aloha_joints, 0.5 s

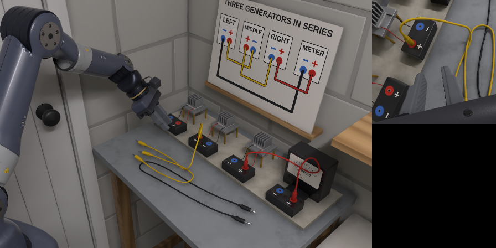R joints 8 48 73 -44 56 -79, 602 -205 111, 10 -60 -80, -99 -11 -4, 25. Torso joints 526. Camera -298 -570 760, 79 26 -56, 32 -95 0
[0.138, 0.837, 1.271, -0.772, 0.973, -1.377, 0.22, 0.526]

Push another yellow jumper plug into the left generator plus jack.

[0.303, 0.813, 1.197, -0.062, 1.075, -1.803, 0.22, 0.526]
